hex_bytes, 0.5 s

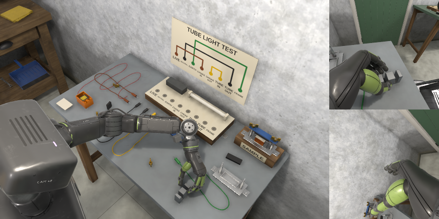R 277 673 106, 34 7 94, 87 35 -35, 96, tips 15 -12 123, 21 106 124, 4 106 125, -13 107 122, -28 104 102. L 84 996 495, -42 77 -48, -75 0 66, 26, tips 15 -26 124, 21 -67 126, 4 -68 125, -12 -69 122, -28 -70 109. Base. Camera 1048, 0 75 66, 100 -1 0

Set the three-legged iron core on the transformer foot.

8008008008008008000008008008008008008008008008008008008008008008007FE7E58F581080D7F7F528246B77867F48B27C680084D7DF7FF8467F67FF852800800800800
